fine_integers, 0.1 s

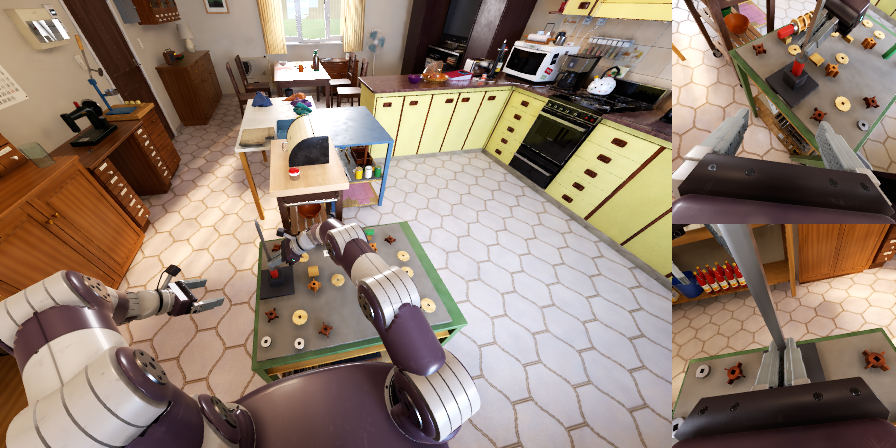R 570 131 162, 2 82 -57, 100 -2 1, 9. L 454 316 207, 47 -54 -70, -76 -65 0, 94. Base. Camera 24 -13 878, 69 -14 -71, -19 -98 0
56966,13090,16151,-16546,-16412,-8763,943,45409,31634,20721,23857,-11056,10107,9400,0,0,0

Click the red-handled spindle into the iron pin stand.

56860,13036,15582,-16584,-16384,-8659,0,45377,31618,20744,23866,-11068,10107,9400,4,-7,-1
